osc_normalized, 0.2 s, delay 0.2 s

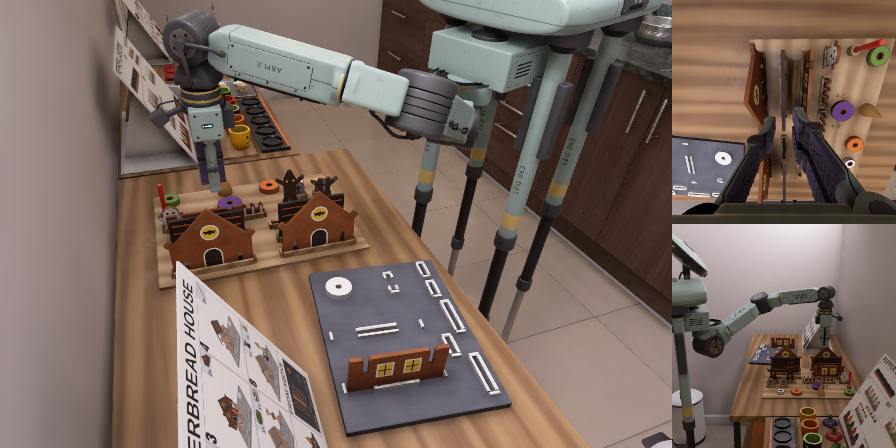R 765 -122 178, 0 0 -100, -37 -93 0, 21. Base. Camera 1081 579 618, -53 -61 -59, -77 64 3

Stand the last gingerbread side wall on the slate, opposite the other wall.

[0.007, -0.086, -0.149, 0.000, 0.000, 0.000, 0.65, 0.000, 0.000, 0.000]
